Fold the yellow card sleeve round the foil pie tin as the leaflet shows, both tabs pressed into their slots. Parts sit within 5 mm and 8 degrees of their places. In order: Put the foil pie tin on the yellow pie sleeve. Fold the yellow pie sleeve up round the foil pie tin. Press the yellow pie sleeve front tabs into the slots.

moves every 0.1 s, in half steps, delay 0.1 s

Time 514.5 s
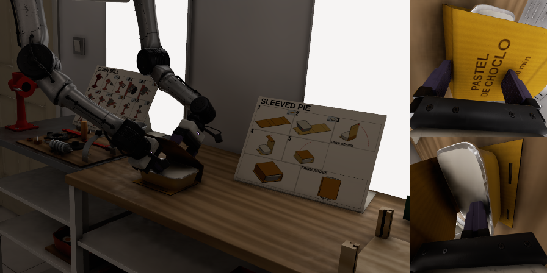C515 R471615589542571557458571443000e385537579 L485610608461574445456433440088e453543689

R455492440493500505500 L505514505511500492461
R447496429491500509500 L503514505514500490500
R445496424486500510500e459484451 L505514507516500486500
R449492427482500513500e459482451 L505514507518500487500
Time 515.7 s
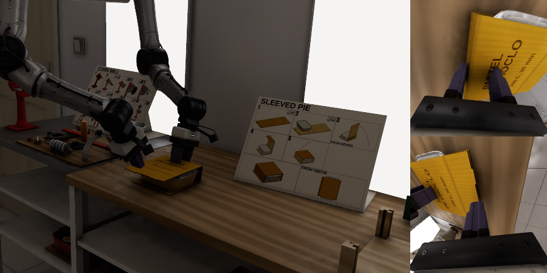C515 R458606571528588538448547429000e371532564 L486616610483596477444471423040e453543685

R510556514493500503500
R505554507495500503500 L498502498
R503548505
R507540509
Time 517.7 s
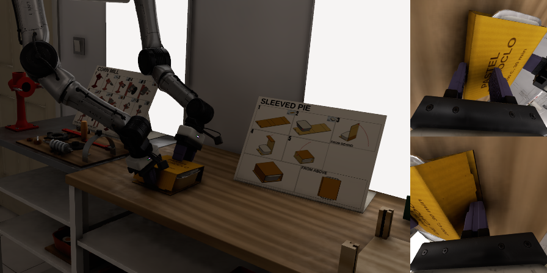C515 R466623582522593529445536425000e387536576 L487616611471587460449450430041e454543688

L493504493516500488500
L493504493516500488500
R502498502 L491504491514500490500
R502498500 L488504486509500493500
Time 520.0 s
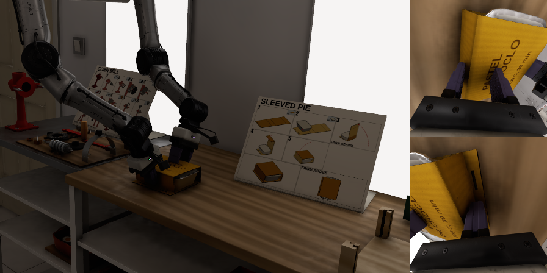C515 R466624583522593530445537425000e388536577 L485617607477592468446460426050e453543685

R497502495
R495504493
R495504493
R497502495
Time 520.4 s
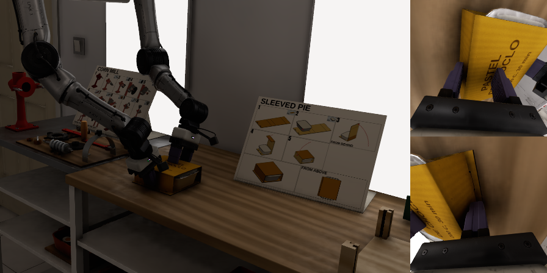C515 R465624582522593530445537425000e388536577 L485617607477592468446460426049e453543685

R496502497
R495502495 L496502499505500497500
R493502493 L498502500509500493500
L498502500509500493507
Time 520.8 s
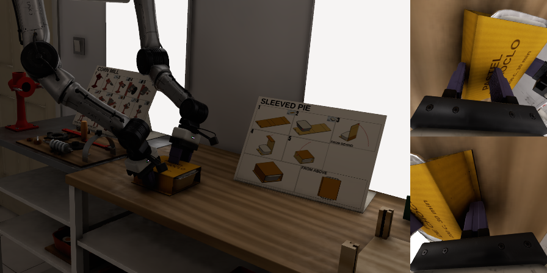C515 R465625581522593530445538425000e388536577 L485617607477592468446461426043e453543685

hold
hold
hold
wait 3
R495490493 L503498507
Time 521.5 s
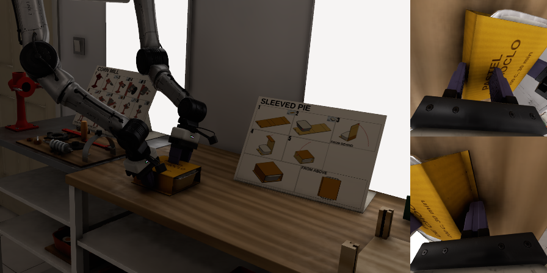C515 R464625580522593530445538425000e387536576 L485617607479593471445464424043e453543684

R490476486500500500540 L506488513502500498540
R483452479497500504540e462490461 L511466518505500497540
R483432477493500505540 L513442518507500495540
R484414473491500507540 L517422519509500493540
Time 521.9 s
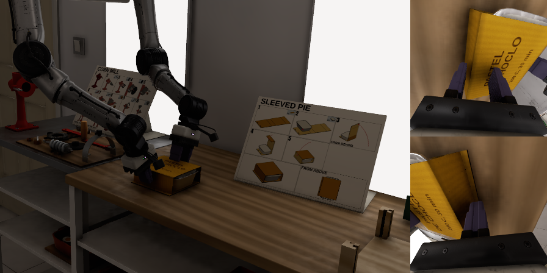C515 R462620578521593530445537425000e383535572 L486613610480594473445466424040e452543687

R482406475491500507540 L517410521509502493540
R485404479489500508540 L517408521507502495540
R488410484489500508540 L513416518507500495533
R493426491493500507540 L508432511507500497500
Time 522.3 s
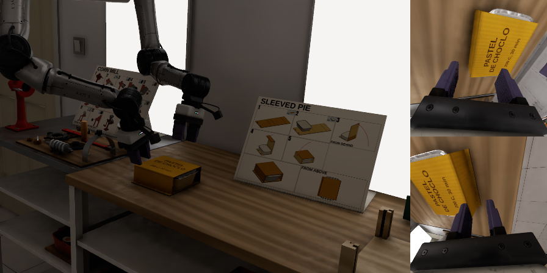C515 R459603573518596523443529423028e373531562 L489598613484596478443473422065e453544693

R495444493495500505540 L505448507507500497500
R499470496497500504540 L504470503
R500490500500500502534
hold
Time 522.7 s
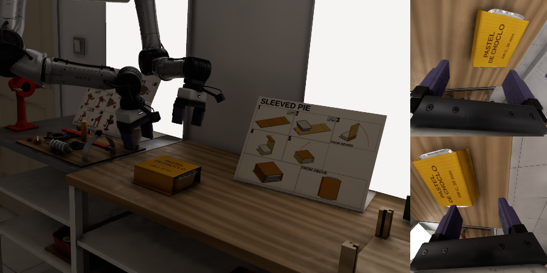C515 R458589571513597518442522421068e371528558 L490584616487597482443478421094e454544694

R500502500
hold
hold
hold
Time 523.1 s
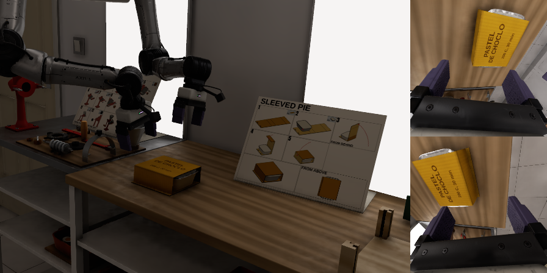C515 R458589571513597518442522422093e372528558 L490584616487597482443478421094e454544694

R502500498 L502500498
hold
hold
hold
hold
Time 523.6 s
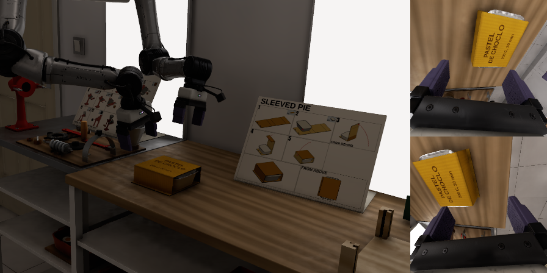C515 R458589571513597518442522422093e372528558 L491584615487597482443478421094e454544693

hold
hold
hold
hold
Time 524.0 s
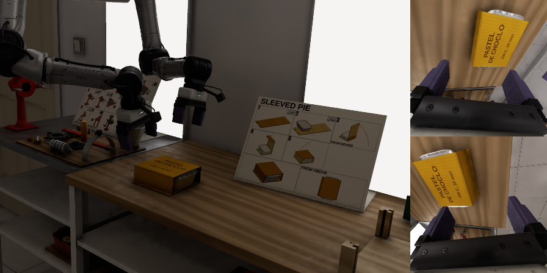C515 R458589571513597518442522422093e372528558 L491584616487597482443478421094e454544693

hold
hold
hold
hold
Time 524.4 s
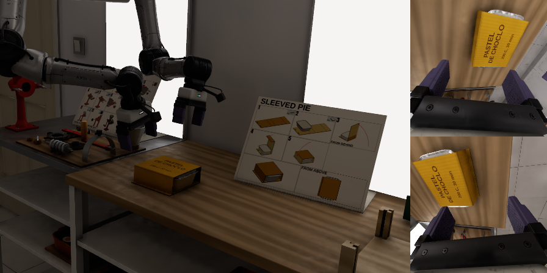C515 R458589571513597518442522422093e372528558 L491584616487597482443478421094e454544693

done
